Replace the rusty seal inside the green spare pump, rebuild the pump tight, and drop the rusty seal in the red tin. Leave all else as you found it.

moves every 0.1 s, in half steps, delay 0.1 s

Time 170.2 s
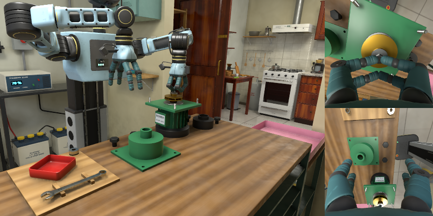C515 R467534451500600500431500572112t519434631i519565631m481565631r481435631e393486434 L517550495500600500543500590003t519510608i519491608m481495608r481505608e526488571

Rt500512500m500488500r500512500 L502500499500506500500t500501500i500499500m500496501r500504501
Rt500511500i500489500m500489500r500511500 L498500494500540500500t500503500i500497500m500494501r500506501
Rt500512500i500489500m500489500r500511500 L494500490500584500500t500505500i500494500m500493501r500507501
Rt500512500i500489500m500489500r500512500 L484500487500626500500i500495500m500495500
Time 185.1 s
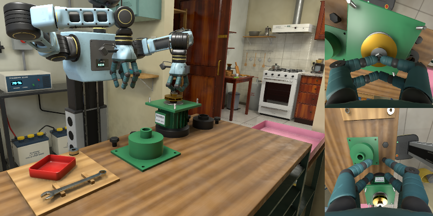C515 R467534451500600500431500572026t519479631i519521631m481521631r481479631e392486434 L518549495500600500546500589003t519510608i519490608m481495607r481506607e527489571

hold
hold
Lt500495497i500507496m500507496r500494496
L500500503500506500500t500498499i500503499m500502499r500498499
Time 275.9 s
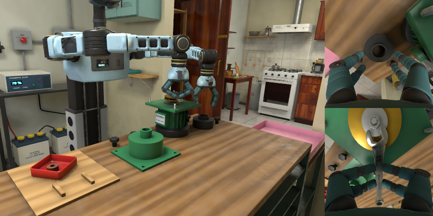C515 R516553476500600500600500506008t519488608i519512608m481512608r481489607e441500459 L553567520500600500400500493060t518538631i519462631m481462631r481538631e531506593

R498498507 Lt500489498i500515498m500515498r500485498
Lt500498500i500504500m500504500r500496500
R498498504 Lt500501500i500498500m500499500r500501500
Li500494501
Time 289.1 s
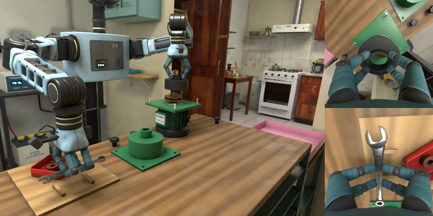C515 R445583380500600500430500571008t519488608i519512608m481512608r481489608e390510431 L515532498501600500401501490035t519526631i519474631m481474631r481525631e527491573

hold
hold
hold
L498500501
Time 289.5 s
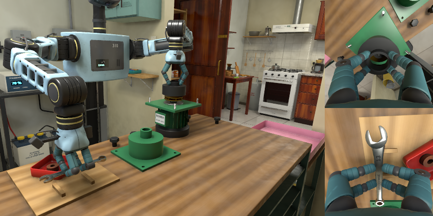C515 R446583380500600500430500571008t519488608i519512608m481512608r481489608e390510431 L514537497500600500401500490035t519526631i519474631m481474631r481525631e528494572

L500500503
hold
hold
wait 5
R500512503 L500508506
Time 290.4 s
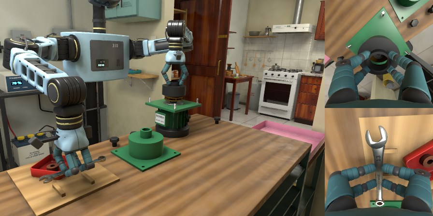C515 R446583380500600500430500571008t519488608i519512608m481512608r481489608e390510431 L514537497500600500401500490035t519526631i519474631m481474631r481525631e528494572

R501528502 L500520506
R500546500 L500534506
R498554501 L501540504e502512499
R500548503 L501538504e501508502
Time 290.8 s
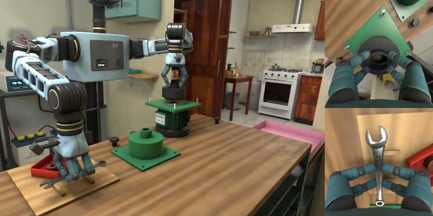C515 R446588380500600500430500571008t519488608i519512608m481512608r481489608e391512431 L513541497500600500401500490035t519526631i519474631m481474631r481525631e528495572

R498538504 L500532503e501508502
L498524504
L498520504
R500500503
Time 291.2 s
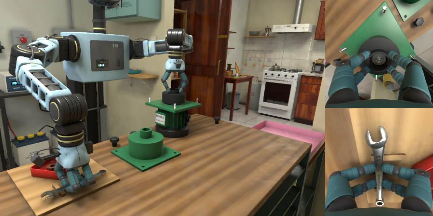C515 R446594380500600500430500571008t519488608i519512608m481512608r481489608e393515432 L514546497500600500401500490035t519526631i519474631m481474631r481525631e528496573

hold
R500498503
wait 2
Rt500506496i500491494m500491494r500508494 Lt500492498i500513497m500513497r500488497
Rt500500501i500499500m500499500r500499500 L500498503t500499500i500499500m500499500r500500501
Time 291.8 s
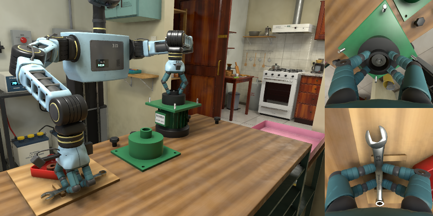C515 R446594379500600500430500571008t519488608i519512608m481512608r481489608e394516432 L514547497500600500401500490035t519526631i519474631m481474631r481525631e528497573

Rt500498500i500502500m500502500r500498500 L500496503t500502500i500498500m500498500r500502500
R498494504t500496500i500504500m500504500r500496500 L501490504t500504500i500496500m500496500r500504500
R498476504i500503499m500504499 L501470504500498500500t500509500i500491500m500491500r500510500
R501452504t500497499e496476495 L503448510500488500500t500510500i500490500m500491500r500511500
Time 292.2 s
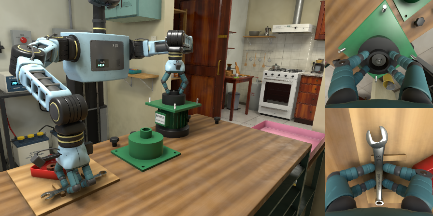C515 R446594380500600500430500571014t519485609i519515608m481515608r481486608e394515432 L514546497500600500401500490042t519529631i519471631m481471631r481528631e528497573

R502430506t500498500r500498500e490464495 L515444527500450500500t500506500i500493500m500494500r500507500
R509420516i500501500m500501500r500498500 L530454548500408500500i500498500
R531416549i500501501m500501501r500498501 L544472565500374500500
R558418587501500502500 L551482572500356500500
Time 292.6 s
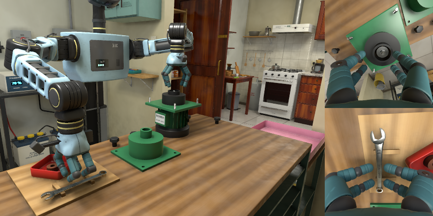C515 R446584380500600499430501571018t519483608i519517608m481517608r481483608e391511431 L516539501500600500408500462057t519537631i519464631m481464631r481536631e529494576

R581424617i500501501 L552490574500350500500
R593430634 L552492574500348500500
R598432640 L552492574500348500500e500494571
R599434641 L551492575500348500500
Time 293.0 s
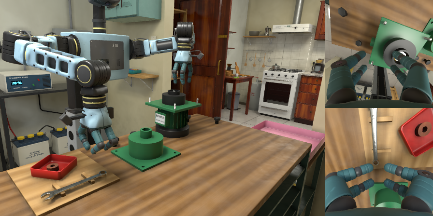C515 R459573397500600499430500572019t519483608i519517609m481518609r481483609e390505431 L525537512500600500463500407056t519536631i519464631m481464631r481536631e530493587

R600434643 L549492574501348502500
R600434646e573468514 L549494574501348502500
R599434644 L551494572501348502500
R595438637 L551494572500348500500
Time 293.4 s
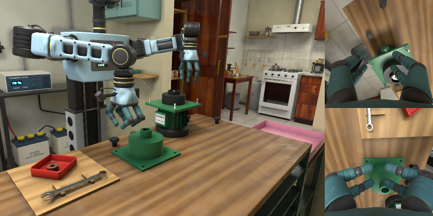C515 R474562419500600499430500572019t519483608i519517609m481518609r481483609e397501432 L533536524500600500543500410056t519536631i519464631m481464631r481536631e529493598

R580448616 L551492572502348499500e487500559
R561460590 L549492574502348499500
R535474557 L549492574503348500500
R516486528 L548492572500348500500
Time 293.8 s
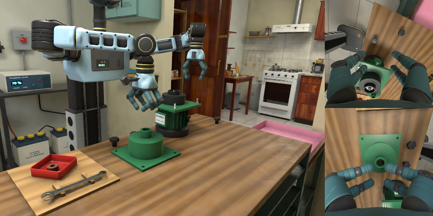C515 R487555436499600499430500571019t519483608i519517609m481518609r481483609e409496436 L541535535500600499595500470056t519536631i519464631m481464631r481536631e527493608

L548492569500350500500
L546492566500354500500
L539494559501376502500
L529494546503404500500
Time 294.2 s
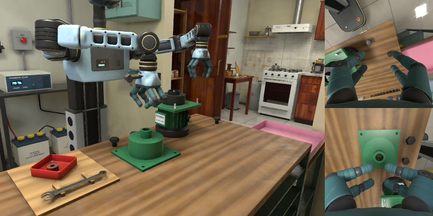C515 R489553439500600500430500572019t519483608i519517609m481518609r481483609e412496437 L549534546500600499588501548056t519536631i519464631m481464631r481536631e525495616

L517496530502440499500
hold
hold
L498498501500496500500
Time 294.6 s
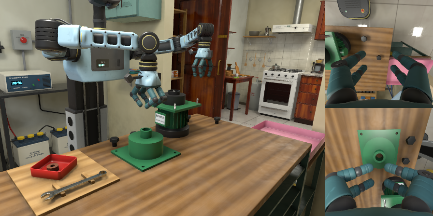C515 R489553439500600500430500571019t519483608i519517609m481518609r481483609e412496437 L552534550500600500567500574056t519536631i519464631m481464631r481536631e523496619

hold
hold
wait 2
L495498497
R496500498
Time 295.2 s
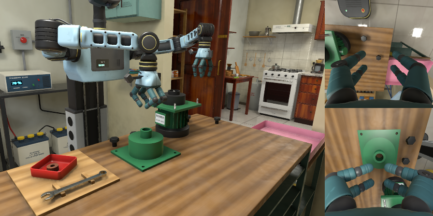C515 R489554439500600500430500571019t519483608i519517609m481518609r481483609e412496437 L552534551500600500566500575056t519536631i519464631m481464631r481536631e523496620

L495498497
hold
hold
hold
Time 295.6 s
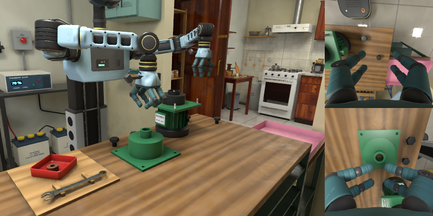C515 R488554438500600500430500571019t519483608i519517609m481518609r481483609e412496437 L552534550500600500566500575056t519536631i519464631m481464631r481536631e523496619

Rt500499501i500501501m500501501
Rt500494508i500506508m500506508r500494508
Rt500480519i500521519m500520519r500479519
Rt500465522i500537522m500537522r500462522
Rt500460515i500539516m500538516r500461516
Rt500472505i500532506m500532506r500468506
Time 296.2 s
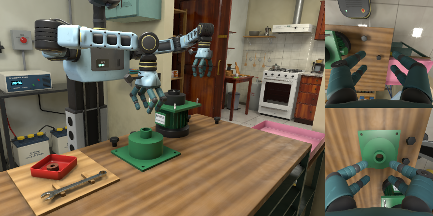C515 R488554438500600500430500571054t519464627i519534625m481534625r481466625e411496436 L552534550500600500566500575056t519536631i519464631m481464631r481536631e523496619

Rt500484499i500518500r500482500
hold
hold
R496518501500498500500t500505500i500495500m500494500r500505500
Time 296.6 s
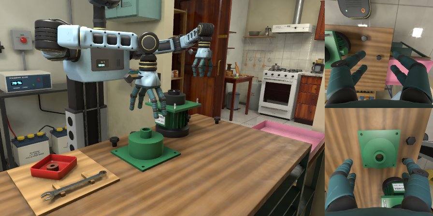C515 R488554438500600500430500571112t519435631i519565631m481565631r481435631e411496436 L552534550500600500566500575056t519536631i519464631m481464631r481536631e523496619

R496538501t500512500i500488500m500488500r500512500
R496554501500496500500t500512500m500488500
R496556501t500511499i500490499m500489499r500510499
R496540501t500511499i500490499m500489499r500510499
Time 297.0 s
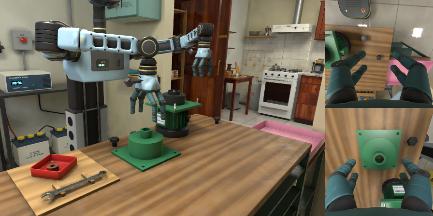C515 R488558438500600500429500571096t519444631i519557632m481556632r481443632e412498436 L552534550500600500566500575056t519536631i519464631m481464631r481536631e523496619

Rt500512500i500489500m500489500r500511500
Rt500513500i500488500m500488500r500512500
Rt500513500i500488500m500487500r500512500
Rt500512500i500488500m500488500r500512500
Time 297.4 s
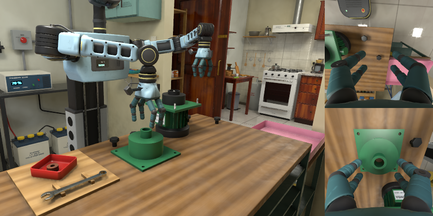C515 R488563438500600500429500570071t519458631i519545631m481544631r481455631e412500436 L552534550500600500566500575056t519536631i519464631m481464631r481536631e523496619

Rt500512500i500488500m500488500r500512500
Rt500505500i500488500m500489500r500512500
Rt500505500i500495500m500495500r500505500
Ri500495500m500496500r500505500
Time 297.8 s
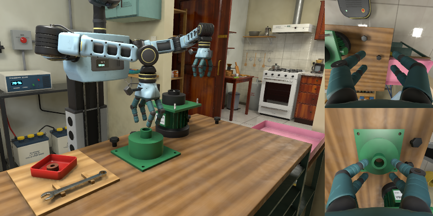C515 R488563438500600500429500570044t519472631i519532631m481531631r481468631e412500436 L552534550500600500566500575056t519536631i519464631m481464631r481536631e523496619

R497510500t500504500i500495499m500495499r500505499
R495530497t500512497i500482495m500482495r500518495
R493550498500502497500t500504499i500493498m500493498r500507498
R493562498t500497501i500502501m500503501r500498501
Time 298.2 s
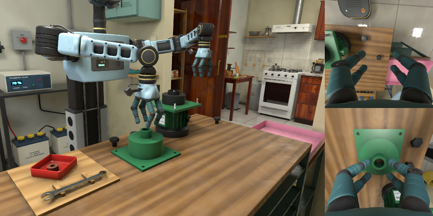C515 R488565438500600500429500570032t519477631i519524630m481523630r481476630e412500436 L552534550500600500566500575056t519536631i519464631m481464631r481536631e523496619

R494554500
R496534498500500500500r500494502
R497516500
hold
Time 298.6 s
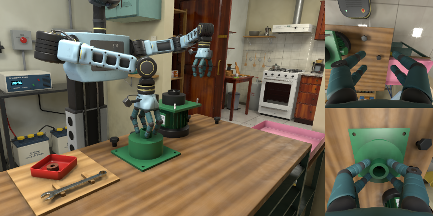C515 R488573438500600500429500571035t519474631i519525631m481525631r481475631e411504436 L552534550500600500566500575056t519536631i519464631m481464631r481536631e523496619

hold
hold
Rt500506500i500494500m500495500r500505500
R497498503
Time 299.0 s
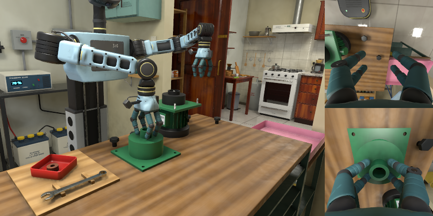C515 R488574438500600500429500571036t519474631i519526631m481526631r481474631e412504436 L552534550500600500566500575056t519536631i519464631m481464631r481536631e523496619

Rt500506500m500495500r500505500
Rt500506500i500494500m500495500r500505500
Rt500501500i500499500m500495500r500505500
Rm500498500r500501500
Rt500510496i500486495m500488496r500512496
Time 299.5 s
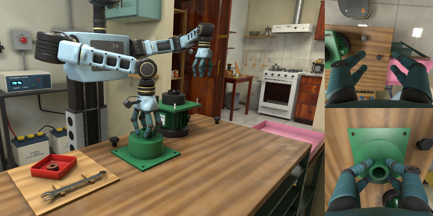C515 R488574438500600500429500571026t519479632i519521632m481520632r481480632e412504436 L552534550500600500566500575056t519536631i519464631m481464631r481536631e523496619

Rt500517493i500477490m500479491r500521491
Rt500517493i500475489m500477490r500523490
hold
Ri500477490m500479491
hold
Rt499517493i500474488m500477489r500523489
Rt499519492i500471486m500474488r500525488
Rt499521491i500468484m500472486r500527486
Rt499516494i500476490m500481492r500519492
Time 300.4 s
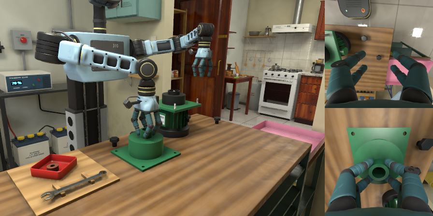C515 R488574438500600500429500570021t520482630i519519631m481515630r481484630e412505436 L552534550500600500566500575056t519536631i519464631m481464631r481536631e523496619

R497494500t499515494i500477490m500483492r500517492
R497488500
R497468500
R496440501t499518493i500473487m500480490r500520490
R498396507t499520492i500470485m500477489r500523489
R503358516t499521491i500467483m500474487r500526487
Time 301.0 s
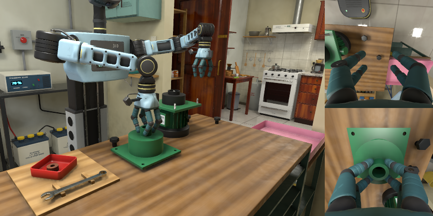C515 R488570438500600500429500571021t520482631i519519631m481516630r481484630e411503436 L552534550500600500566500575056t519536631i519464631m481464631r481536631e523496619

R509326532i501468484e512430514
R519316550t498521491i501468483e526422525
R528324573i501468483m501476487r501524487e543424535 L497500503e500492494
R538340597e559428547
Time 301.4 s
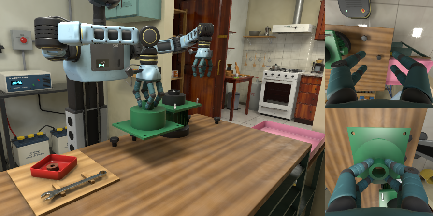C515 R490545442500600500429500571021t520482630i519519631m481514630r481486630e412494437 L552534550500600500566500575056t519536631i519464631m481464631r481536631e523496619

R548366622e573440558
R557392641e584450571
R564422656e591460583
R568444663500498500500e593470594
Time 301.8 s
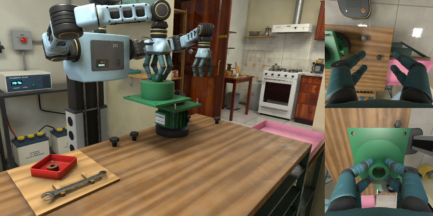C515 R498526461500600500429500571021t520482630i519519631m481515630r481486630e421484445 L552534550500600500566500575056t519536631i519464631m481464631r481536631e523495619

R569458667i501468483m501476487r501523488e593476607
R567468666e590484618
R555492642e574498603
R542520611e555512580
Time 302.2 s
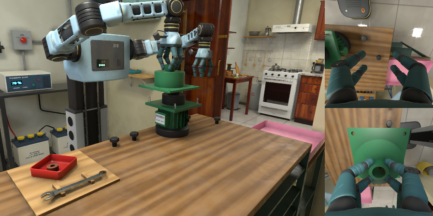C515 R509520486499600500429500570021t520482630i519519631m481515630r481486630e436480460 L552534550500600500566500575056t519536631i519464631m481464631r481536631e523495619

R523542567i501468483m501476487r501523488e533520542
R509550532i501468483m501476487r501523488e517524514
R499538508i501468483m501476487r501523488e506518500
Ri501468483m501476487r501523488e502510499
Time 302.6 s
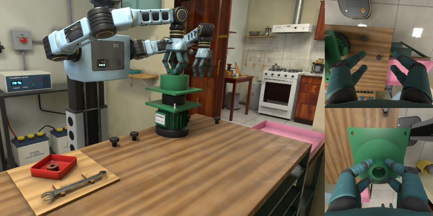C515 R514526498500600500429500570021t520482631i519519631m481514630r481486630e443482469 L552534550500600500566500575056t519536631i519464631m481464631r481536631e523495619

R494504500i501468483m502476487r502523488
Ri502468483m502476487r502523488
Ri502468483m502476488r502523489
Ri502468483m502476488r502523489
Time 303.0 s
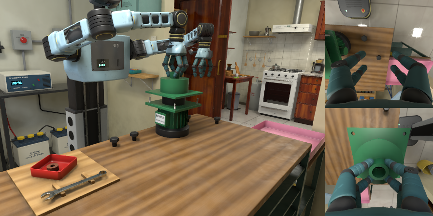C515 R514529498500600500429500570021t520482631i519519631m481514630r481486630e443483469 L552534550500600500566500575056t519536631i519464631m481464631r481536631e523495619

Ri502468482m502476487r502523488
Ri502468482m502476487r502523488
Ri502467482m502476487r502523488
Ri502467482m502476487r502523488
Ri502467482m502476487r502523488
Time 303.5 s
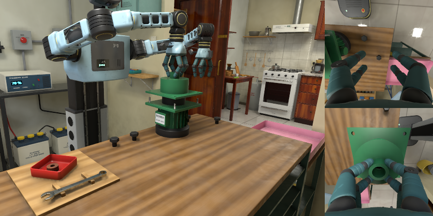C515 R514529497500600500429500570021t520482631i519519631m481514630r481486630e443483468 L552534550500600500566500575056t519536631i519464631m481464631r481536631e523495619

R493490501i502467482m502476487r502523488
Ri502467482m502476487r502523488
Ri502467482m502476487r502523488
Ri502467482m502476487r502523488
Ri502467482m502476487r502523488
Ri502467482m502476487r502523488
Ri502467482m502476487r502523488
R496496501i502467482m502476487r502523488
R496500501500498500500i502467482m502476487r502523488
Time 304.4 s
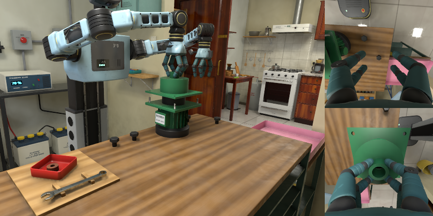C515 R514528497500600500429500570021t520482631i519519631m481514630r481486630e443483468 L552534550500600500566500575056t519536631i519464631m481464631r481536631e523495619

R496504501i502467482m503476488r503523489
R494506502i502467482m503476488r503523489
R494506502i503467482m503476488r503523489
R494506502i503467482m503476488r503523489
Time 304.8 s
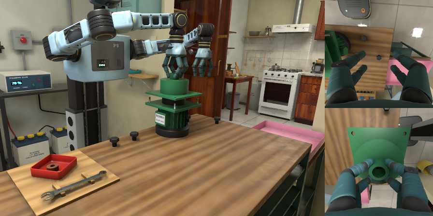C515 R514530498500600500428500569021t520482631i519519631m481514630r481486630e443483468 L552534550500600500566500575056t519536631i519464631m481464631r481536631e523495619

R494508500i503467482m503476487r503523488
R494508500i503467482m503476487r503523488
R494508500i503467482m503476488r503523489
R496508501i503467482m503476488r503523489
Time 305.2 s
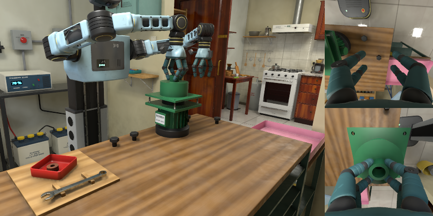C515 R514533498500600500428500569021t520482631i519519631m481515630r481486630e443484468 L552534550500600500566500575056t519536631i519464631m481464631r481536631e523495619

R496508501i503467482m503476488r503523489
R496508501i503467482m503476488r503523488
R494506500t497521491i503467482m503476488r503523488
R494506500i503467482m503476488r503523488
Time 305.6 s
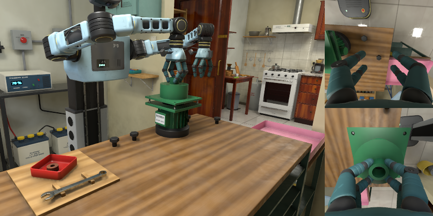C515 R514535498500600500428500569021t520482631i519519631m481515630r481486630e443485467 L552534550500600500566500575056t519536631i519464631m481464631r481536631e523495619

R494506500i503467482m503476488r503523489
R494508500t498521491i503467482m503476488r503522489
R496508501i503467482m503476488r503522489
R496508501i503467482m503476488r503522489
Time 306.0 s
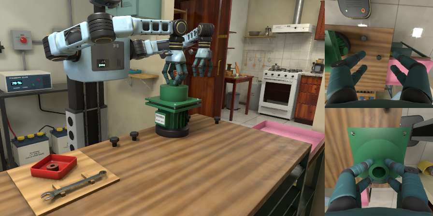C515 R514537498500600500428500569022t519481631i519519631m481515630r481486630e443486467 L552534550500600500566500575056t519536631i519464631m481464631r481536631e523495619

R496508501i503467482m503476488r503522489
R494508500i503467482m503476488r503522489
R494506500i503467482m503476488r503522489
Ri503467482m503476488r503522489
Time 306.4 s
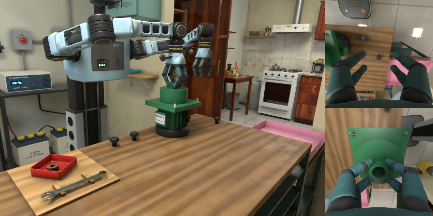C515 R514540498500600500428500569022t519481631i519519631m481515630r481486630e443487466 L552534550500600500566500575056t519536631i519464631m481464631r481536631e523495619

Ri503467482m503476488r503522489
Ri503467482m503476488r503522489
Ri503467482m503476488r503522489
Ri503467482m503476488r504522489
Ri503467482m503477488r504522489
R494504500t499511496i502482493m502488495r502512495 L500508494500502500500t500488500i500512500m500512500r500488500
R494500500t500501500i500501500m500500501r500500501 L511526485500504500500
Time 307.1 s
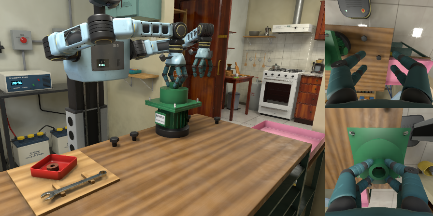C515 R514540498500600500428500569022t519481631i519519631m481515630r481486630e443488466 L552534550500600500566500575056t519536631i519464631m481464631r481536631e523495619

R494496500t500498500i500502500m500502500r500498500 L528558471500506500500t500488500i500512500m500512500r500488500
R494494500t500496500i500504500m500504500r500496500 L546590456502510499500t500498500i500504499m500504499r500496499
R496480498t499493500i500507500m500510500r500490500 L561618443502512499500t500493498i500512497m500512497r500488497
R496456498t499493499i500507499m500512500r500488500 L569632436500514497500t500498500i500505499m500504499r500496499
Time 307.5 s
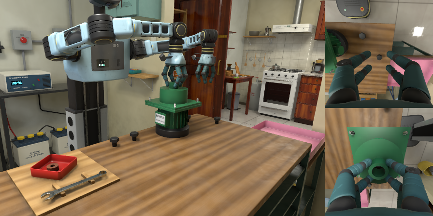C515 R514539498500600500428500569029t519477631i519522631m481517630r481483630e443488466 L557543546499600500569500572033t519525631i519476631m481476631r481524631e525496616

R489428493502482499500t499496500i500504500m500511500r500488500 L571640435499516498500t500492498i500513497m500512497r500488497
R477404488500452500500t500499500m500505500r500495500 L569642436497516497500t500499500i500502500m500501500r500499500
R463414479500414500500m500501500r500499500 L558630448t500493498i500511497m500510497r500489497
R450452469500384500500 L538610465499508496500t500502501i500494502m500495502r500505502
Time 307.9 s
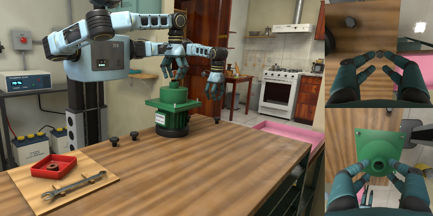C515 R512529497500600500420500560039t519472631i519528631m481528631r481471631e442484467 L569565535499600501575501567017t519519630i519485629m481484629r481516629e530501603

R442494463500364500500 L520578480m500494502
R439522460500354500500 L505546490t500504502
R438536458499350498500
R438540461498348501500
